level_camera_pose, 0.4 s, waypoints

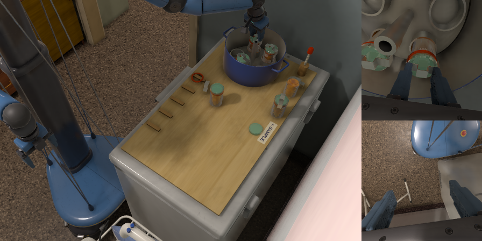R -490 1047 597, 0 100 0, 59 0 81, 94. L 320 1022 1164, 21 96 18, -66 0 75, 34. Base. Camera 2000, -1 82 57, 100 1 0
R378762399500600500559500581094 L580755541521596518434500575034 B500500500

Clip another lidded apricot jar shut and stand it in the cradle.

L578748539521596517436500577034
